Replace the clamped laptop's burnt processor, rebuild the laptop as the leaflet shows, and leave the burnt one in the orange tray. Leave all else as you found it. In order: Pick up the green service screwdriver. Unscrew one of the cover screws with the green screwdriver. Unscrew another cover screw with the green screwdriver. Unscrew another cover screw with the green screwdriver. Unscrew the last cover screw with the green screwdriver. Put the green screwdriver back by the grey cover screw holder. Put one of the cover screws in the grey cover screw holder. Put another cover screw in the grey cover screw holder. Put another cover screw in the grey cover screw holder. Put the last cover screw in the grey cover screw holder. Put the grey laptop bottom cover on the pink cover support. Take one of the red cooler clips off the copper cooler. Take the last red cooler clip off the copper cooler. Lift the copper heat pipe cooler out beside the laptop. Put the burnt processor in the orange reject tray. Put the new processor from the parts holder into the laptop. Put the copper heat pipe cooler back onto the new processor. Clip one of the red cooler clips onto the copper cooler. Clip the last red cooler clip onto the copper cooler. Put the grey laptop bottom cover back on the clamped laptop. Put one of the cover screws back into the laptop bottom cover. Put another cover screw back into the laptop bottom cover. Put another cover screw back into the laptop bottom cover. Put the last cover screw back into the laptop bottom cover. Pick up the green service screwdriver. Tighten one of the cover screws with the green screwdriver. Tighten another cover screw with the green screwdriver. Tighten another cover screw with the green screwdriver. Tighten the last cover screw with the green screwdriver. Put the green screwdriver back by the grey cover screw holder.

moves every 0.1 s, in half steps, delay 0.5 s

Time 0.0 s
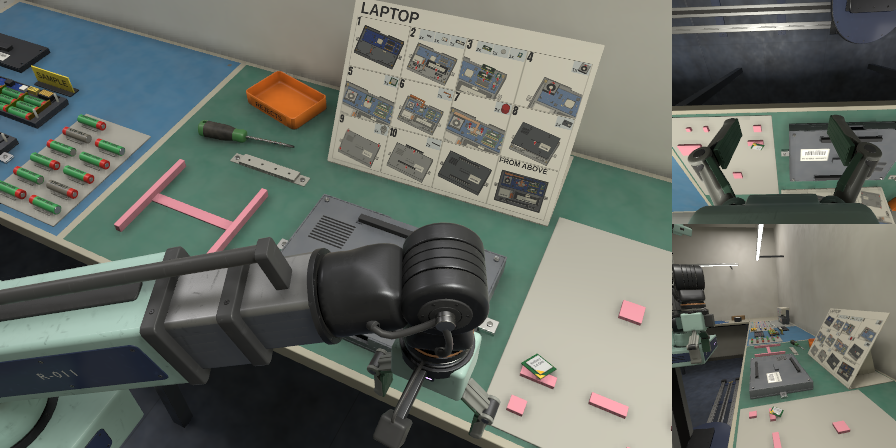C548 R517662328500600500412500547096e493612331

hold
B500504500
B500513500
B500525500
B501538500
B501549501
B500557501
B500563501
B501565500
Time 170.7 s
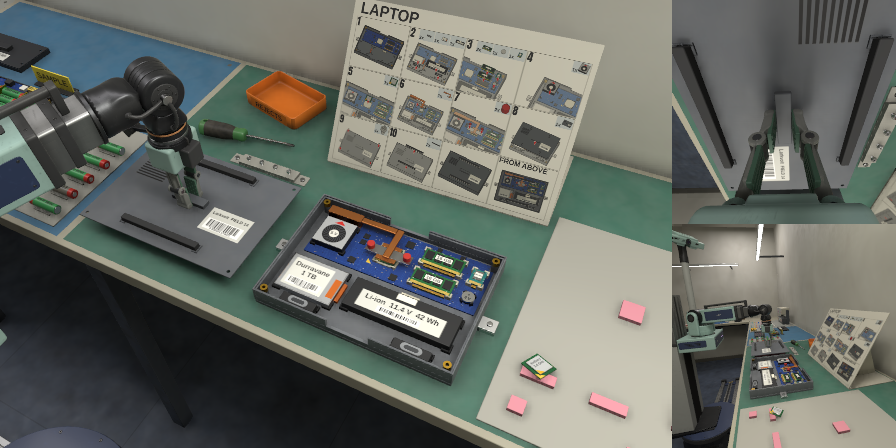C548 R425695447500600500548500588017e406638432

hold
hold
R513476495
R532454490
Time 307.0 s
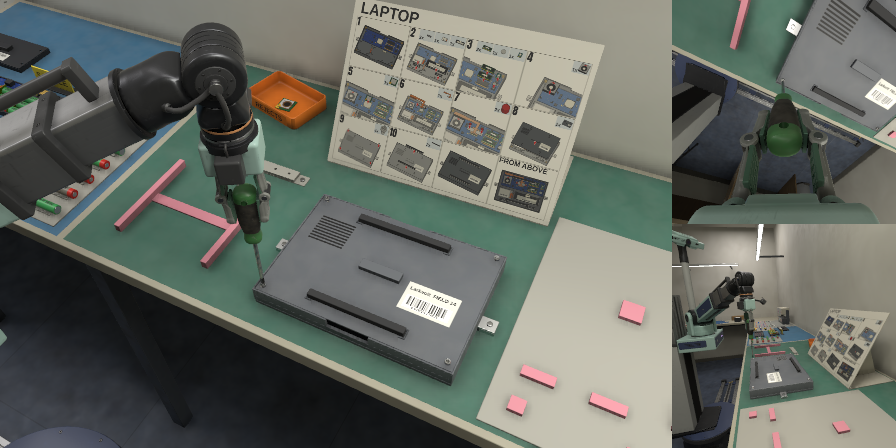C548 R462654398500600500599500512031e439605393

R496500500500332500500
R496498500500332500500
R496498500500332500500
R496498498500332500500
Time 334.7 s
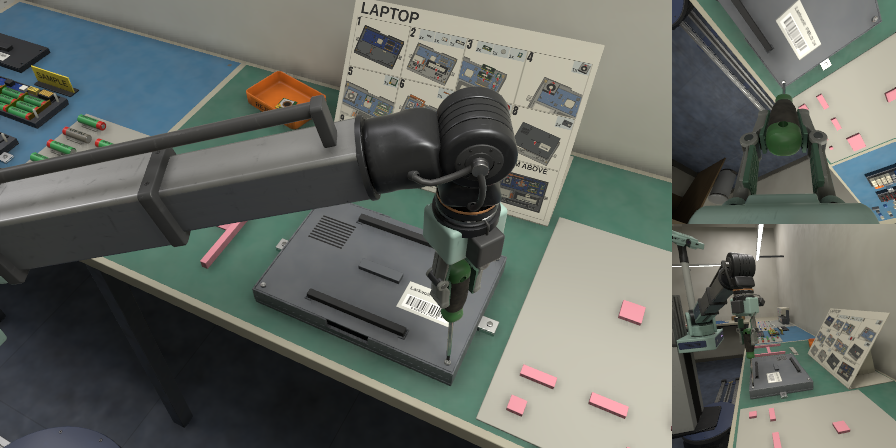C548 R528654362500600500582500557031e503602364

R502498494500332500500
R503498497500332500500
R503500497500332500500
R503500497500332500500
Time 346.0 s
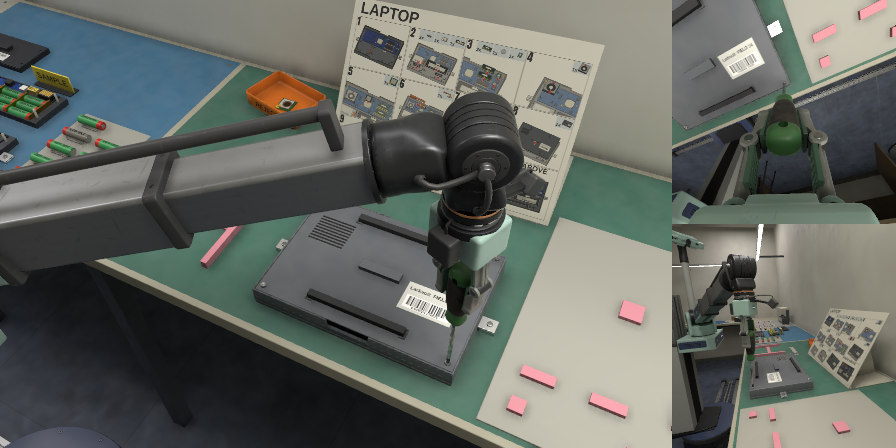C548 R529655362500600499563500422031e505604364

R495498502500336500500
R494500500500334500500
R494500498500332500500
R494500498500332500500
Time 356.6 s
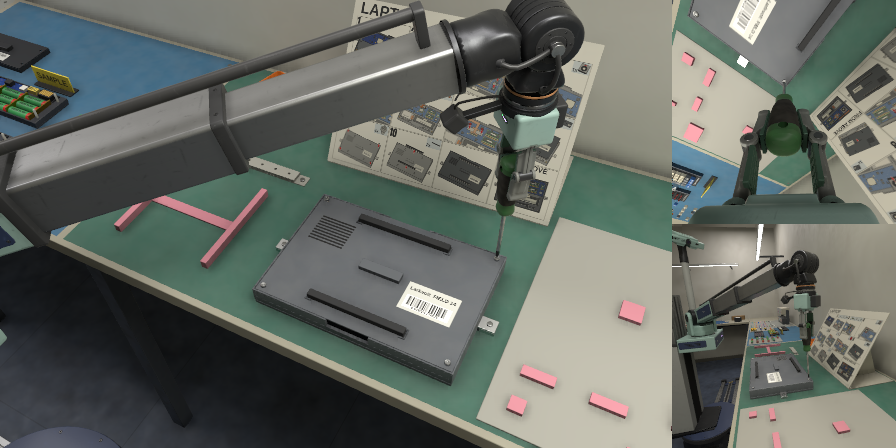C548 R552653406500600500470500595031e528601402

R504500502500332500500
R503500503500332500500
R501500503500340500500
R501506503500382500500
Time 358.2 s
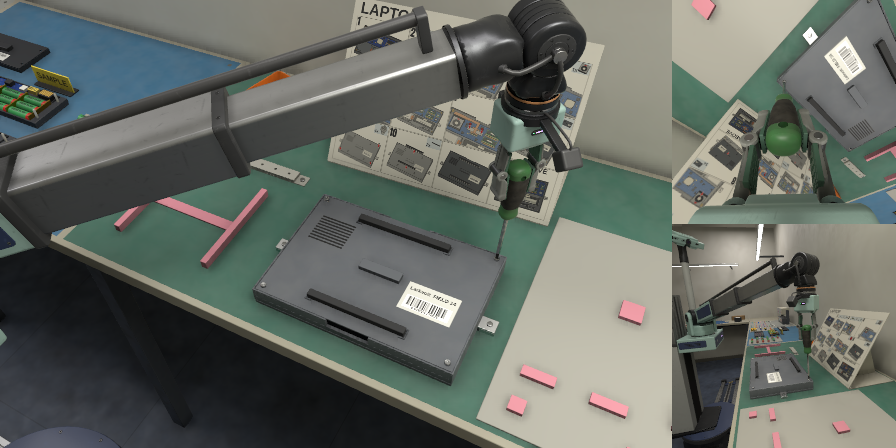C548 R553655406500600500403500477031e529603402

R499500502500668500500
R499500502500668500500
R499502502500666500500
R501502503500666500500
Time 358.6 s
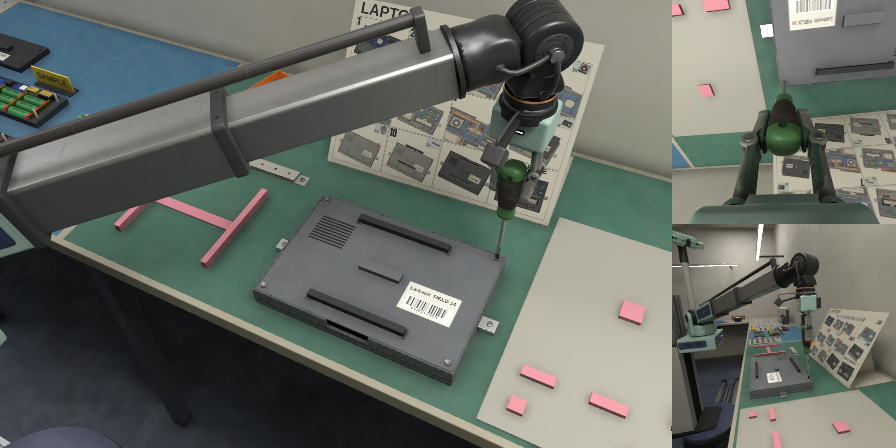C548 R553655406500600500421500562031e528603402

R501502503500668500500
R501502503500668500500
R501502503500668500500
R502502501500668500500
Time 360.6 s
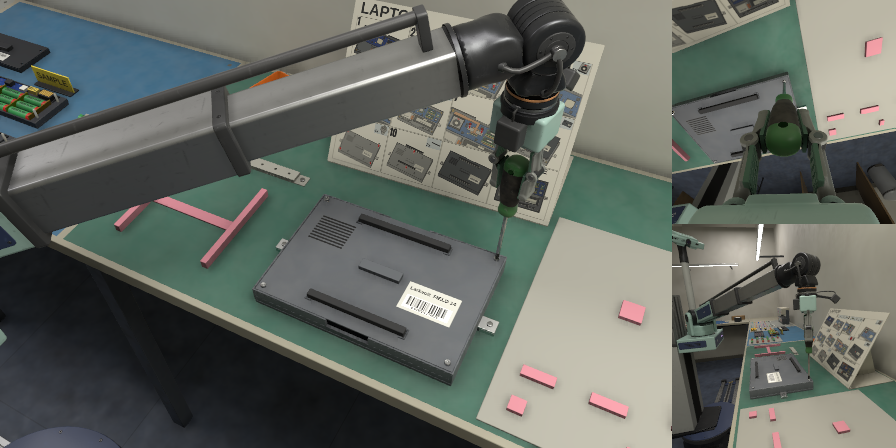C548 R553655407500600500574500433031e529603403

R496498498500334500500
R497498497500334500500
R499500497500334500500
R499500497500332500500
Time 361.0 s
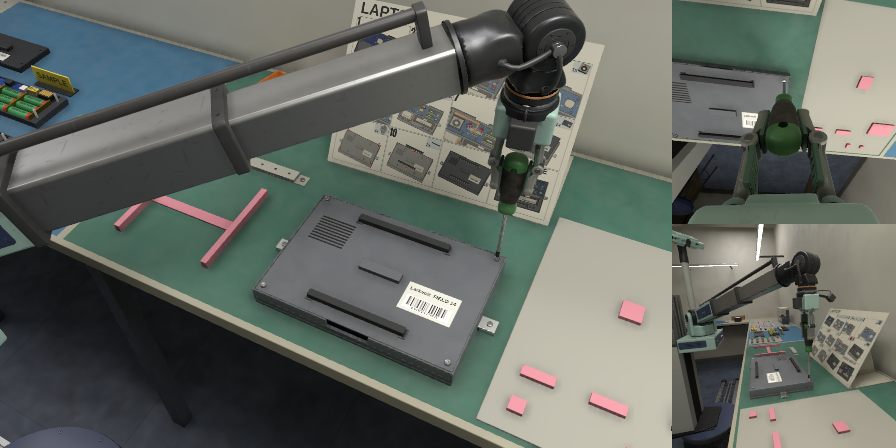C548 R553654407500600500597500477031e529602403

R499500497500332500500
R499500497500332500500
R502500496500332500500
R502500496500332500500
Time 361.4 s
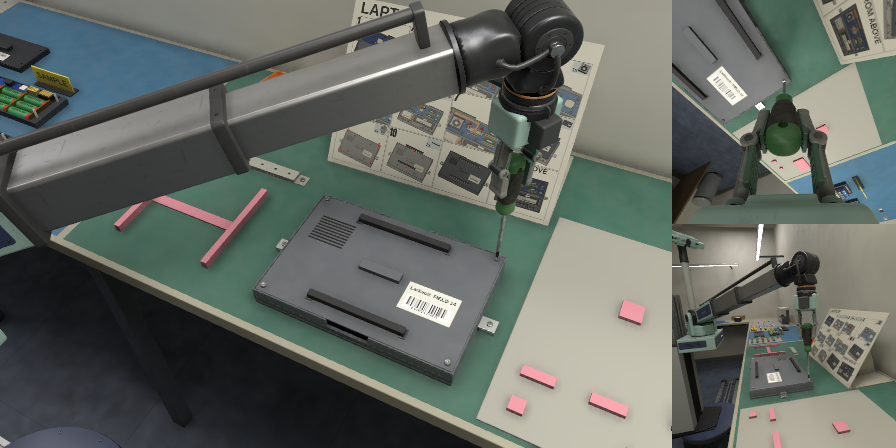C548 R552653406500600500580500560031e528602403

R503500499500332500500
R503498499500332500500
R503498499500332500500
R503498499500332500500
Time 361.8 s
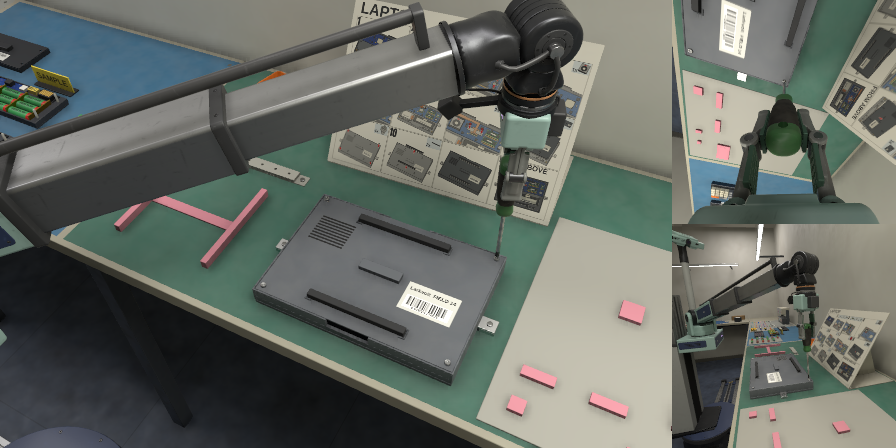C548 R552654406500600500503500600031e528602402

R503500499500332500500
R502500501500332500500
R502500501500332500500
R501500503500332500500
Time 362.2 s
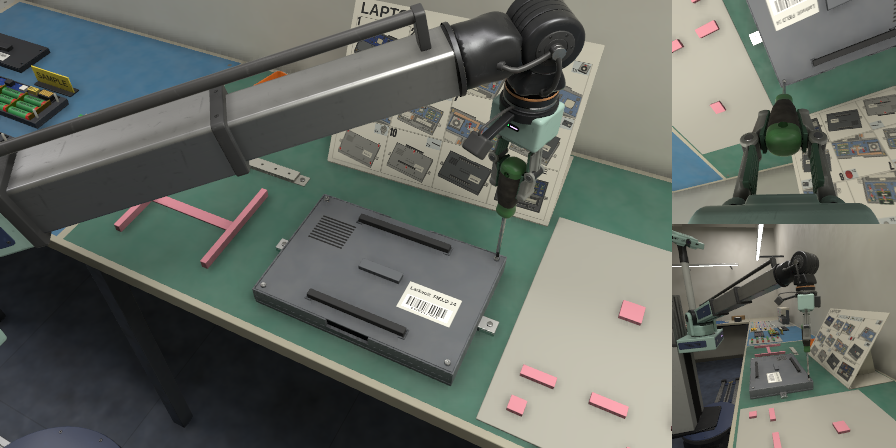C548 R553654406500600500432500573031e528602402

R501500503500340500500
R501506503500382500500
R502510501500438500500
R500510500500520500500
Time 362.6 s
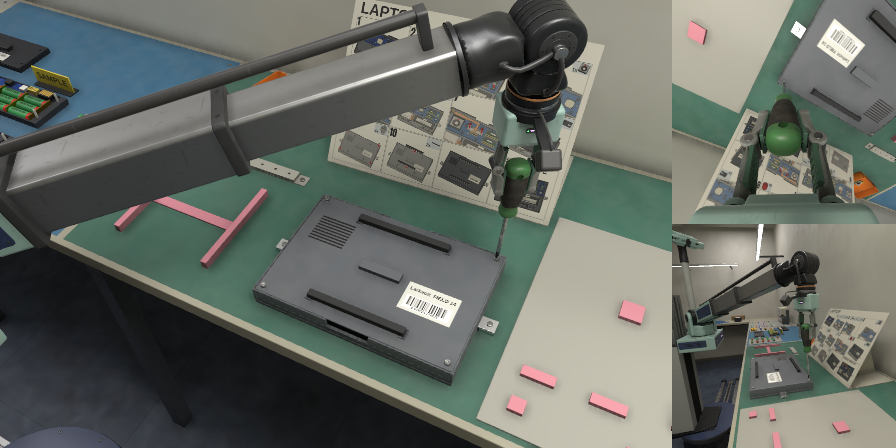C548 R553654405500600500400500492031e529602402

R500508500500588500500
R499504497500634500500
R499504497500656500500
R498504499500664500500
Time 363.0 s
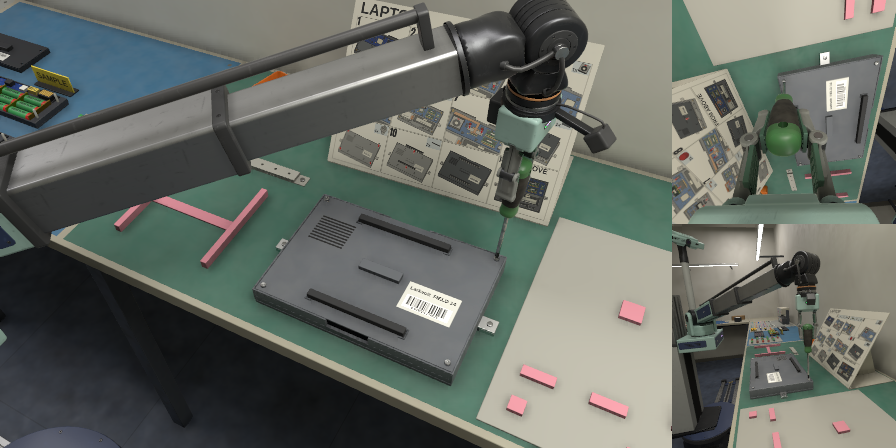C548 R553654406500600500443500418031e529602402

R498504499500666500500
R498504499500668500500
R497504501500668500500
R497504501500668500500
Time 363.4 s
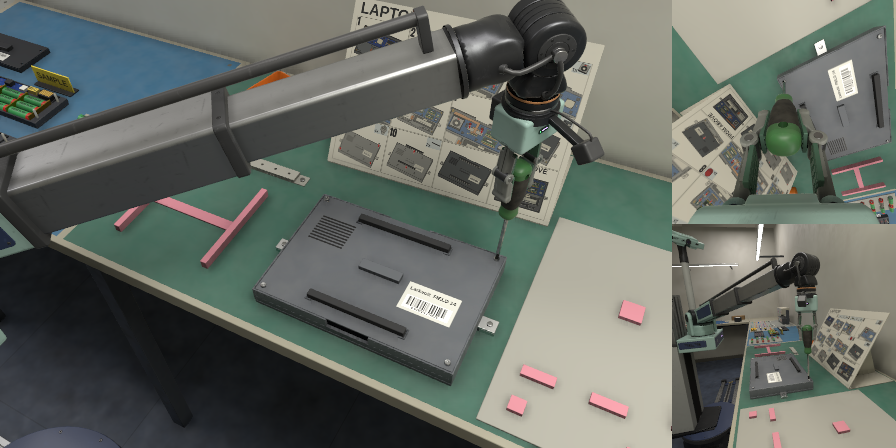C548 R553655406500600500415500447031e529603402

R497504501500668500500
R499504502500668500500
R499504502500668500500
R501504503500668500500
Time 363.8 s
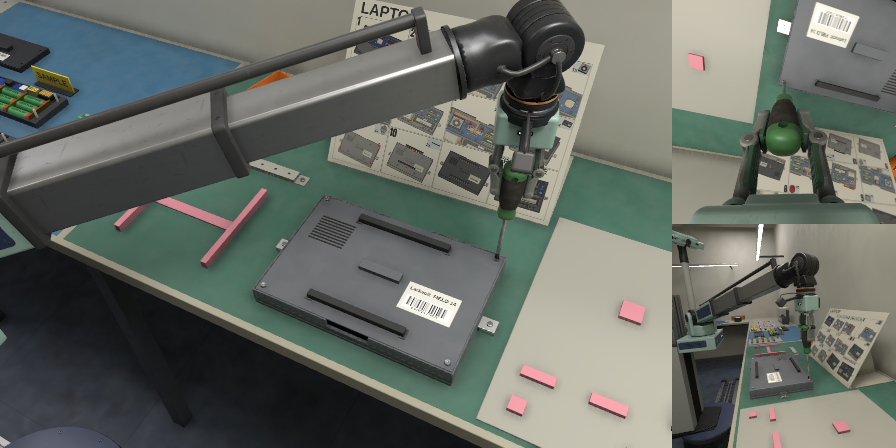C548 R553655406500600500405500532031e529603402

R501504503500670500500
R501504503500670500500
R501504503500670500500
R501504503500668500500
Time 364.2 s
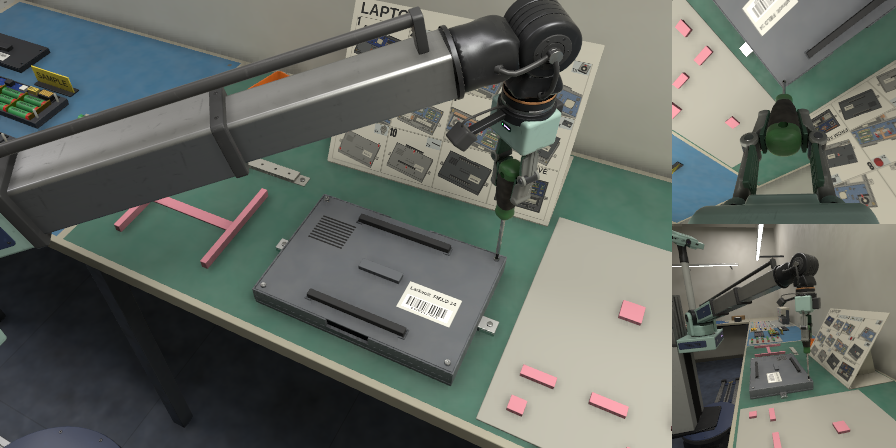C548 R552655406500600500466500594031e528603402

R504504502500668500500
R504504502500668500500
R504504502500668500500
R504504500500668500500
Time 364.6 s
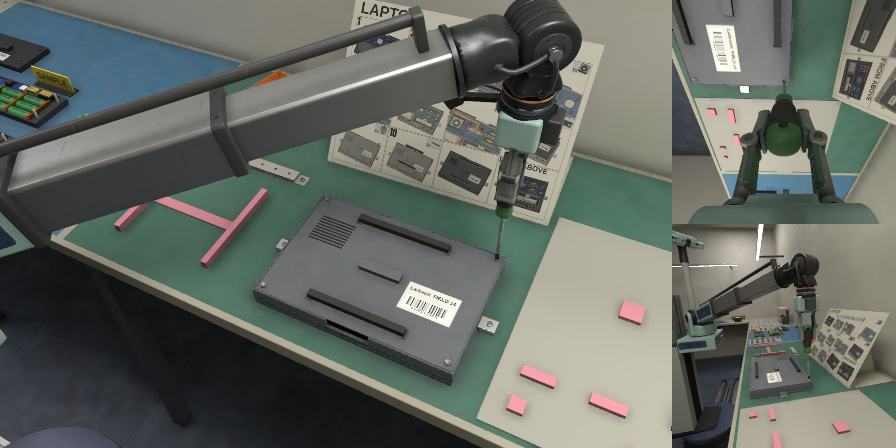C548 R552655406500600500542500591031e528603403

R503504499500660500500
R503498499500620500500
R501492498500564500500
R500492500500482500500
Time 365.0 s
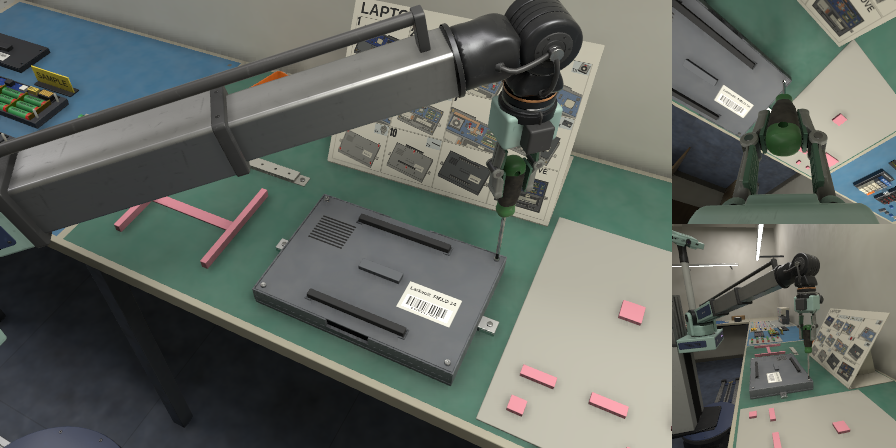C548 R553655407500600500599500513031e528603403

R498492499500414500500
R497496501500366500500
R497498501500344500500
R497498501500336500500
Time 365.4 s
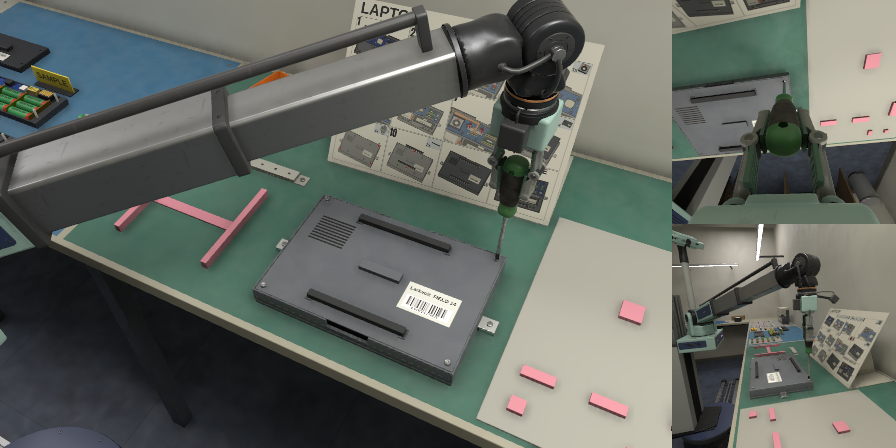C548 R553655407500600500580500440031e529603403

R496498498500334500500
R499500497500334500500
R499500497500334500500
R499500497500332500500
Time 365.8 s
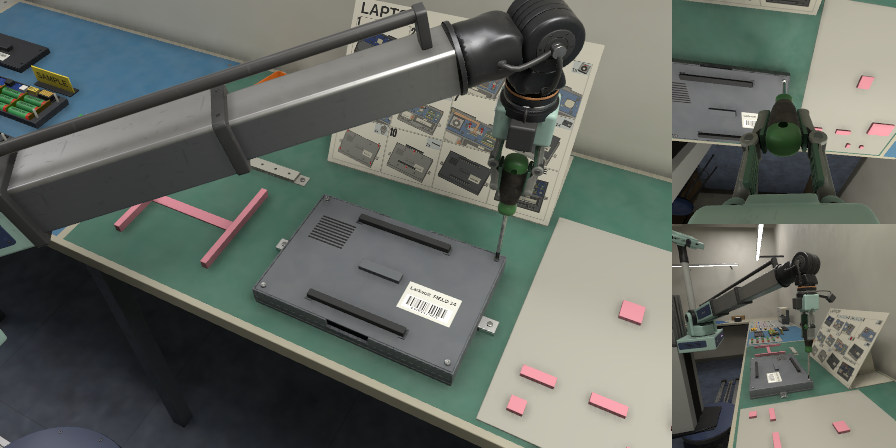C548 R553654407500600500597500477031e529602403

R499500497500332500500
R499498497500332500500
R500498496500332500500
R502498496500332500500
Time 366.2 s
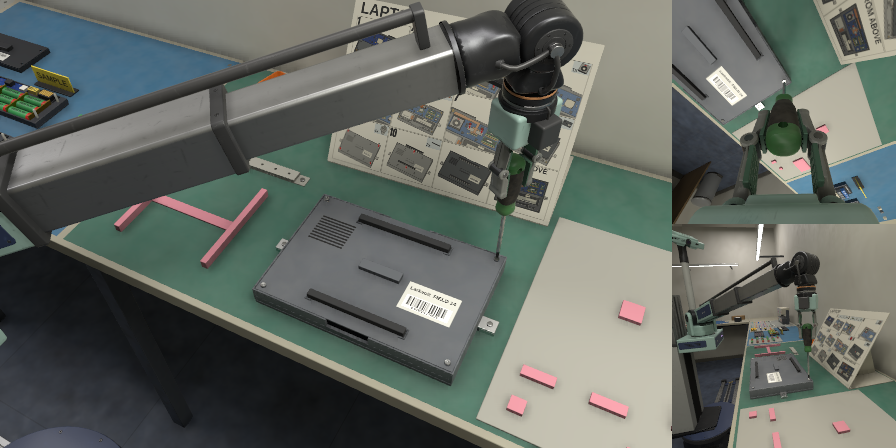C548 R552654406500600500586500551031e528602403

R501500498500332500500
R503500499500332500500
R503500499500332500500
R503500499500332500500
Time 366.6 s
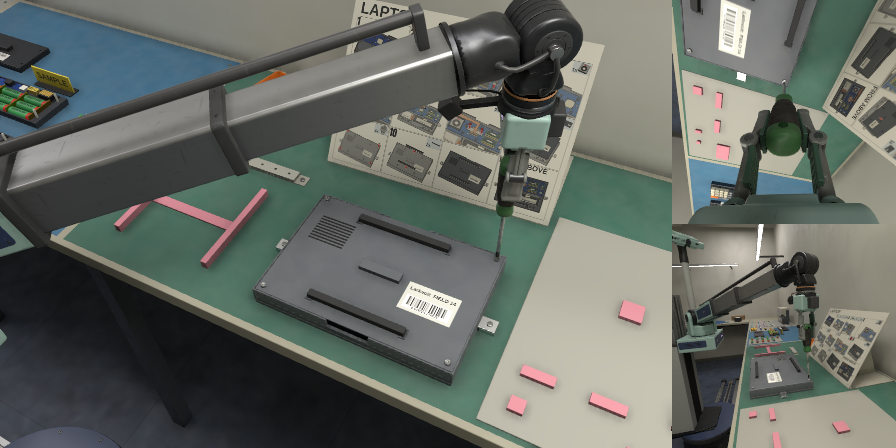C548 R552654406500600500503500600031e528602402

R503500499500332500500
R504500502500332500500
R504500502500332500500
R503498503500332500500
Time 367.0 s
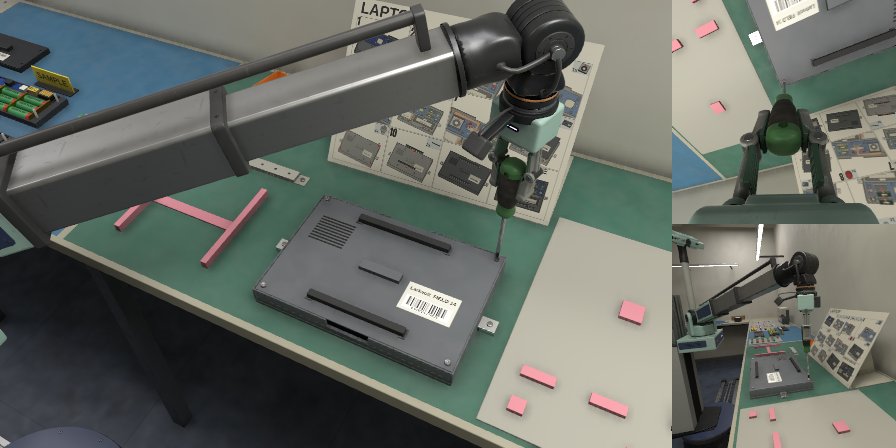C548 R552654406500600500432500573031e528602402

R501498503500342500500
R499498502501382498500
hold
R500500500
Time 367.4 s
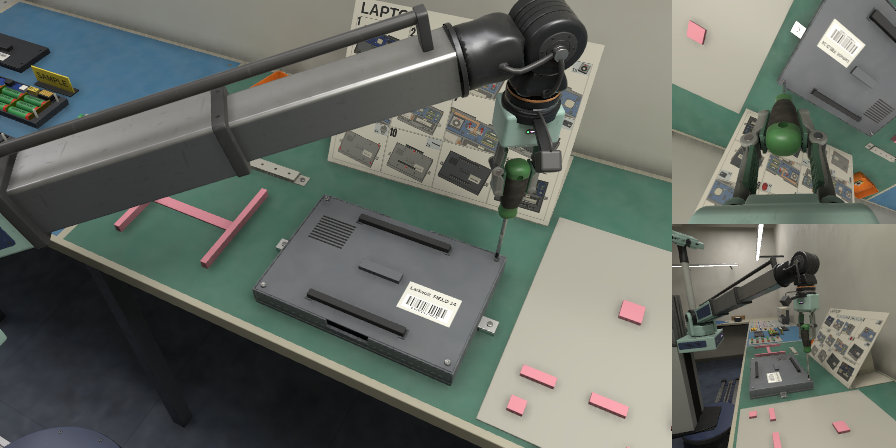C548 R553654406500600500402500481031e529602402

R500500500500488500500
hold
hold
hold
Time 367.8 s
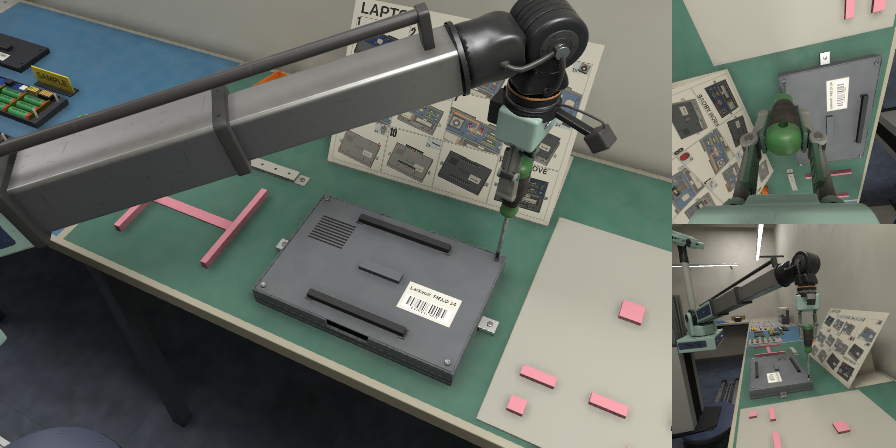C548 R553654406500600500439500421031e529602402

R500506500
R500510500500510500500
R500510500500550500500
R499506497500598500500
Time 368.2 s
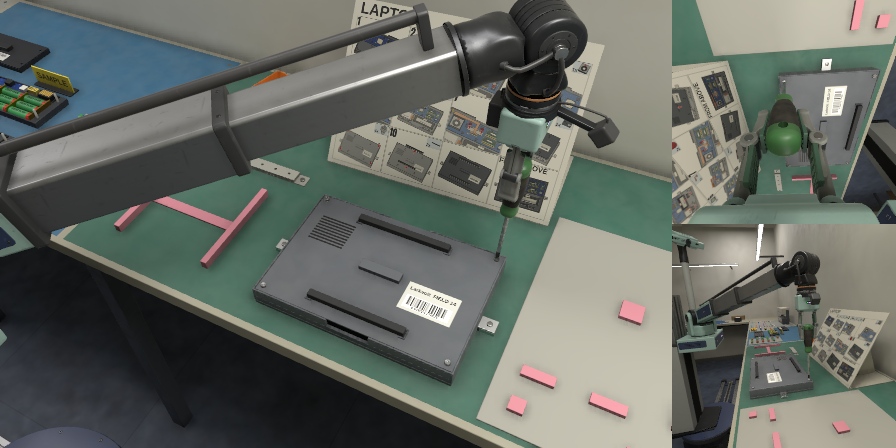C548 R553654406500600500450500413031e529602402

R499504497500638500500
R499504497500656500500
R498504499500664500500
R498504499500666500500
R497504501500668500500
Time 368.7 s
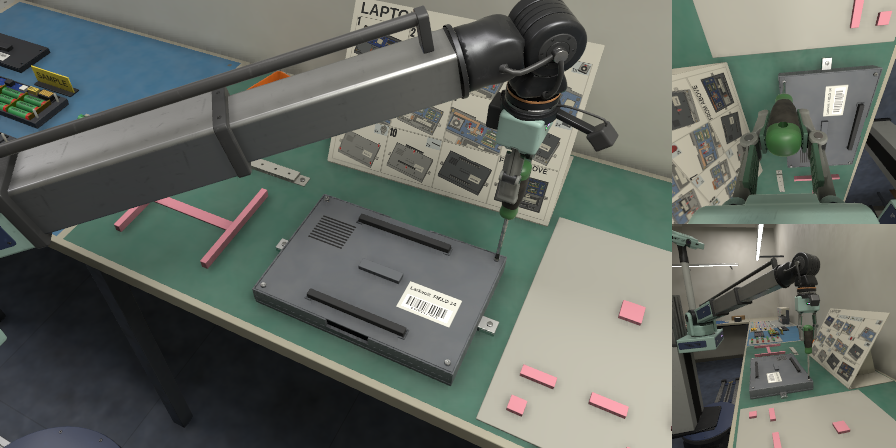C548 R553655406500600500448500414031e529603402

R497504501500668500500
R497504501499668502500
R497504501500668500500
R499504502500668500500
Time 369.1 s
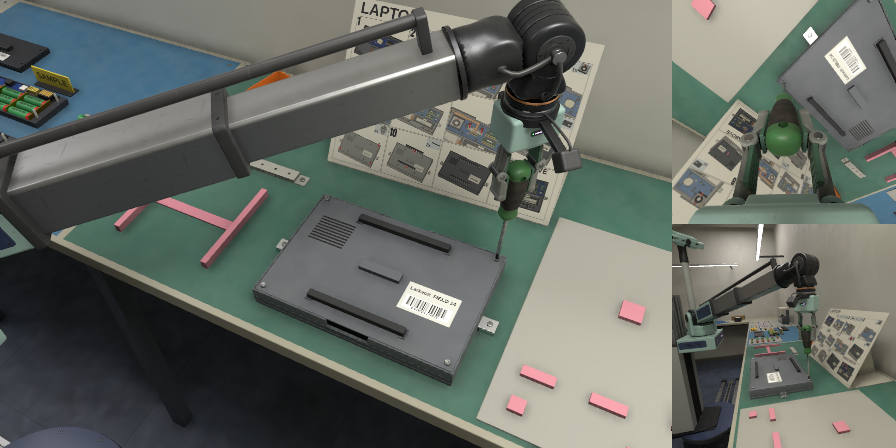C548 R553655406500600500403500477031e529603402

R499504502500668500500
R499504502500668500500
R501504503502668501500
R501504503500668500500
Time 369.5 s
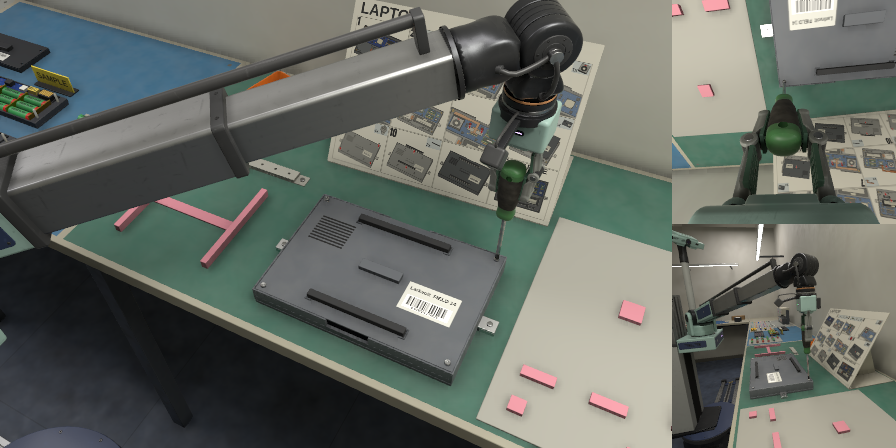C548 R552655406500600500421500562031e528603402

R501504503500668500500
R503504503500668500500
R503504503500668500500
R504504502500668500500
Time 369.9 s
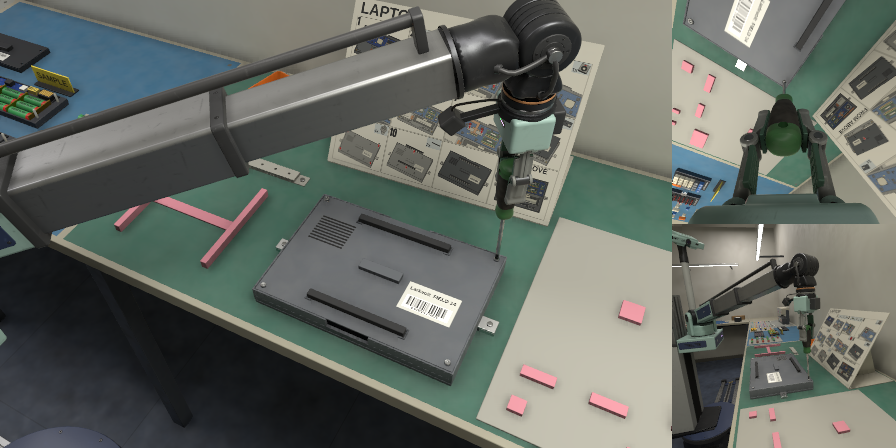C548 R552655406500600500499500600031e528603402

R504504502500668500500
R503504499500668500500
R503504499501660498500
R503498499500618500500
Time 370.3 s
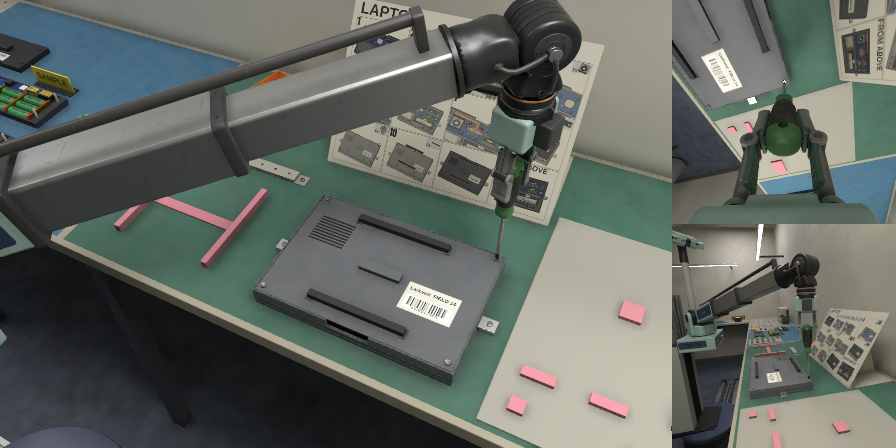C548 R552655406500600500578500563031e528603403

R503492499500562500500
R500492500500480500500
R498492499500412500500
R496496500501366498500
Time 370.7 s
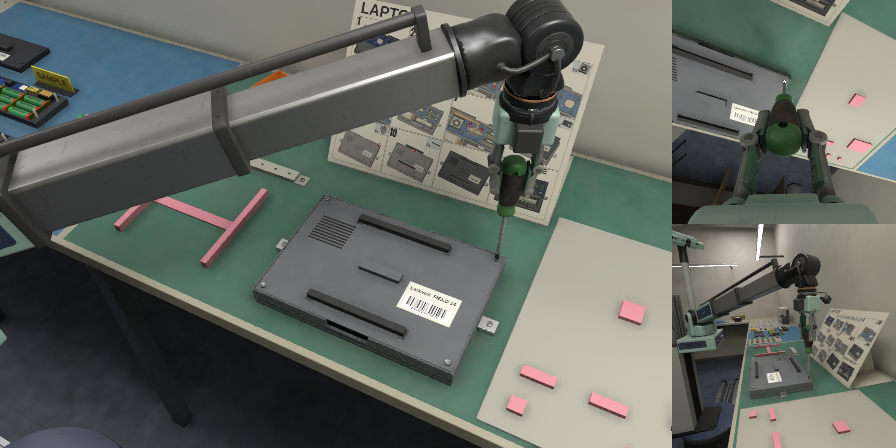C548 R553655407500600500599500490031e529603403

R497498501500344500500
R498498499500338500500
R498498499500334500500
R497500497500334500500
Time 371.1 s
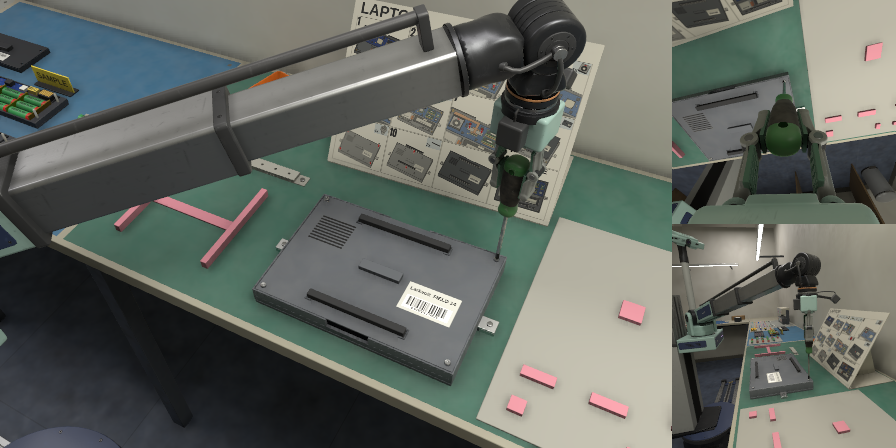C548 R553654407500600500579500439031e529602403

R497500497500332500500
R499500497500332500500
R499500497500332500500
R501500498500332500500
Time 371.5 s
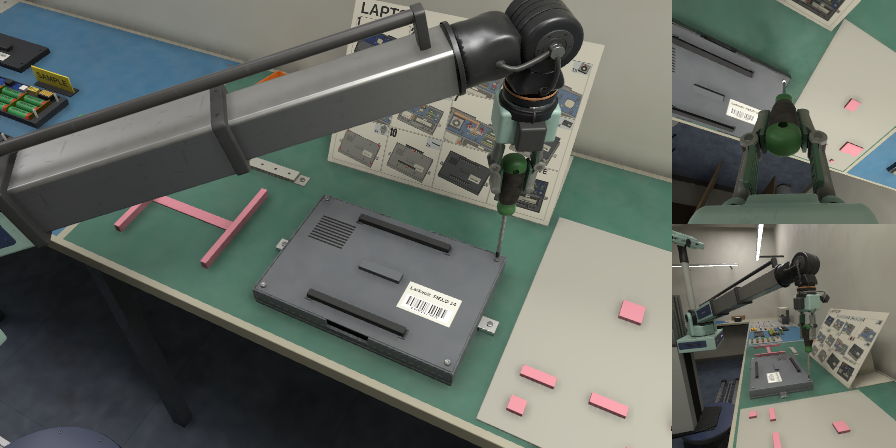C548 R553654407500600500600500509031e528602403

R501498498500332500500
R501498498500332500500
R501498498500332500500
R501500498500332500500
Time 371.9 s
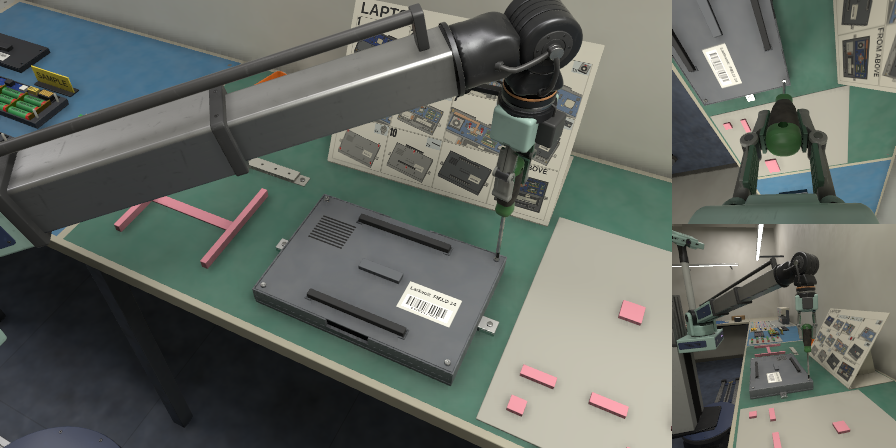C548 R552654406500600500556500583031e528602402

R503500499498332499500
R503500499498334499500
R504500500500334500500
R502500501500332500500
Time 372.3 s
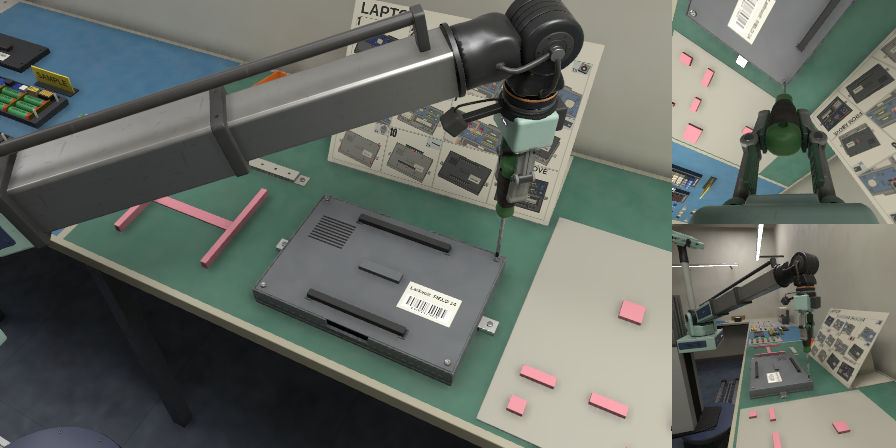C548 R552654406500600500470500595031e528602402

R502500501500332500500
R502500501500332500500
R501500503500340500500
R501506503500382500500
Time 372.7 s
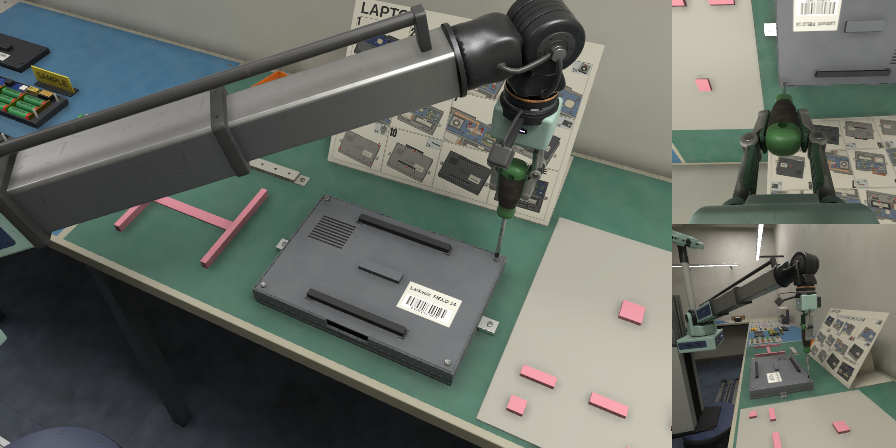C548 R553654406500600500407500536031e528602402

R501512503500430500500
hold
R500508500
hold
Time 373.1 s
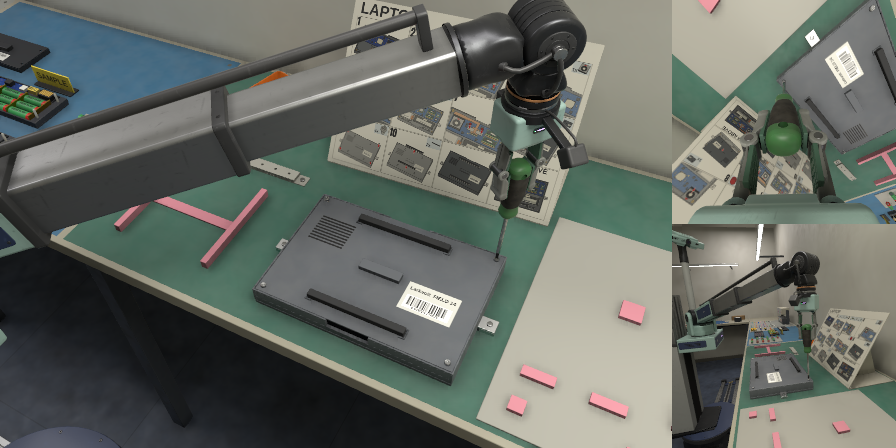C548 R553654406500600500413500450031e529602402

hold
hold
R501506498500536500500
R501506498500574500500
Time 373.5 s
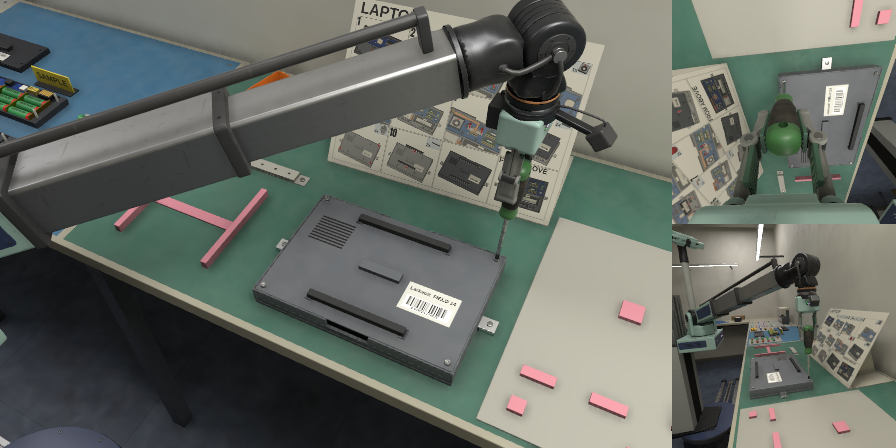C548 R553655406500600500449500414031e529603403

R499506497500604500500
R499506497500618500500
R499506497500622500500
R499506497500624500500
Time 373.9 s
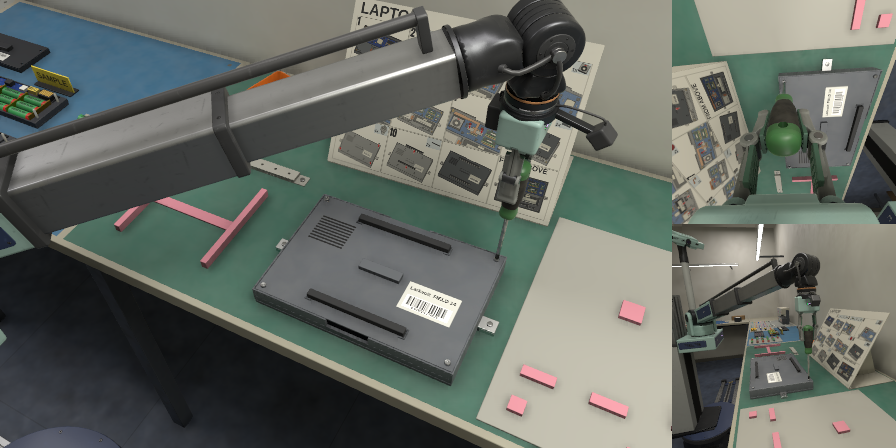C548 R553655406500600500450500413031e529603403

R498506499500626500500
R498506499500626500500
R498506499499626502500
R500506500499626502500
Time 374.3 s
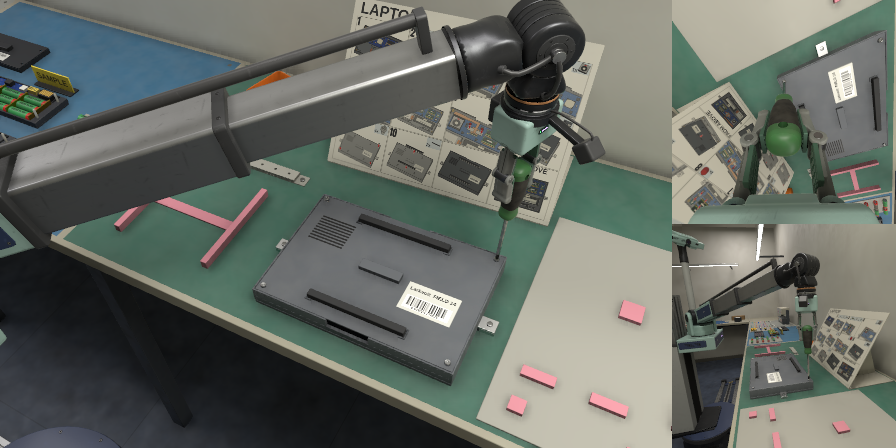C548 R553655406500600500418500442031e529603402

R500506500499626502500
R497506501500626500500
R497506501500624500500
R497506501500624500500
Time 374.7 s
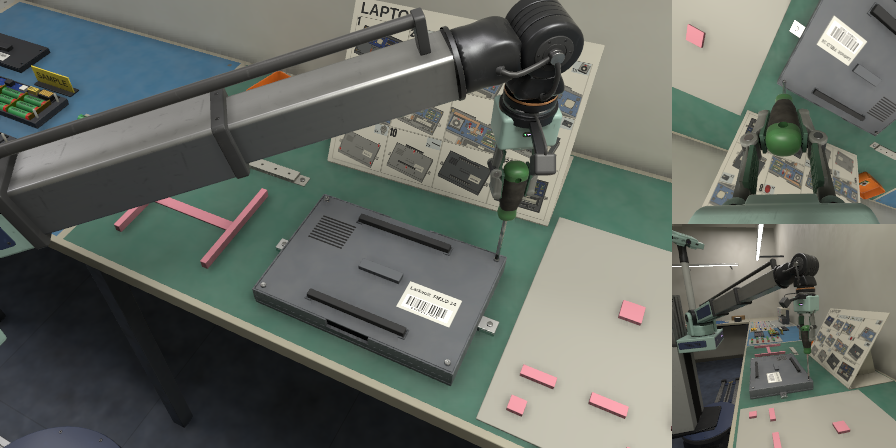C548 R553655406500600500400500496031e528603402

R499506502500626500500
R499506502500624500500
R499506502502604501500
R500500500500472500500
